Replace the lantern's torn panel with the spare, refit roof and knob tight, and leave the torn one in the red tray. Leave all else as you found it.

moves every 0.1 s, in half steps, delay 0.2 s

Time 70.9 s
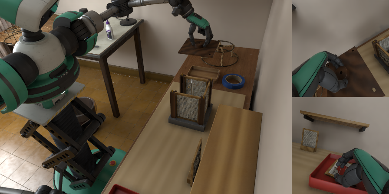C539 R459673328568571519570445454021t515528624i523564625m507566625r490540562l479539556e328635342 L550620486500600500406500534036t515479624i524428625m506427625r490457556l478458551e460585546

R488488507r500500502 Lt500488498i500506499m501506499
R486470508r500500502 Lm501505499
R491452507
R507434512501500502500 Lt501489498
R525428521501498504500 Lt501490498i499505499
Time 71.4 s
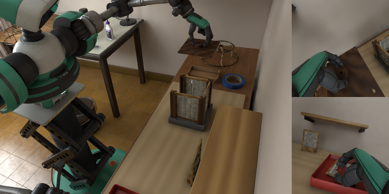C539 R457671329568571519570446454020t515529624i523564625m507565625r490540565l479539559e326633343 L550620486500600500406500534037t515479624i524428626m507427626r490457556l478458551e460585546

R552434533503496508500 Lt501491499i499504499m499505499
R573450544507494512500 Lt501492499l500500501
R589462552510494515500 Lm500504499
R593468554508494517500
R593470554508494514500e617538484 Lr500500501l501501501
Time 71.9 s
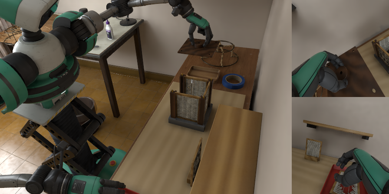C539 R466656336564574523574450454020t515529624i523564625m507565625r490540566l479539560e332634338 L550620486500600500406500534037t515480625i524428626m506427626r490457556l478458551e460585546

R593470556508494514500e623538497
R593470556510492515500e629532505
R594468558507492515500
R594472558508492514500
R596470557508494514500
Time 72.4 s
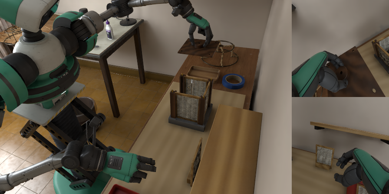C539 R489648349552580531582464455020t515529624i523564625m507565625r490540566l479539560e362642335 L550620486500600500406500534037t515480625i524428626m506427626r490457557l479459552e460586546

R593474549508494514500
R591478540508494514500
R584486523506496511500e594476532
R578494505e576478532
R561502493
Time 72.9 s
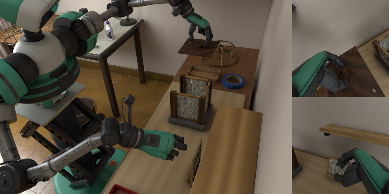C539 R511642362539583540588479458020t515529624i523564625m507565625r490540566l479539560e393640340 L550620486500600500406500534037t515480625i524428626m506427626r490457557l479459552e460586546

R543504486
R526504487
hold
R503500500
hold
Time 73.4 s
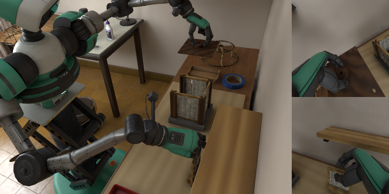C539 R525642361537583541589481459020t515529624i523564625m507565625r490540566l479539560e405636345 L550620486500600500406500534037t515480625i524428626m506427626r490457557l479459552e460586546

hold
R505508496502500503500
R511516494503502508500
R512522493504502512500
R508526497506502513500t500503500i500497500m500497500
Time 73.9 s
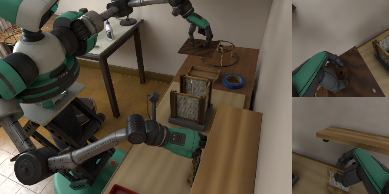C539 R526642361536583542589482458020t515529624i523564625m507565625r490540566l479539560e406635345 L550620486500600500406500534037t515480625i524428626m506427626r490457557l479459552e460586546

R504526499506500513500t500505500i500495500m500495500
R500522500506500511500t500505500i500495500m500495500
R500512500503500508500t500505500i500495500m500495500
Rt500505500i500495500m500495500
Rt500505500i500495500m500495500
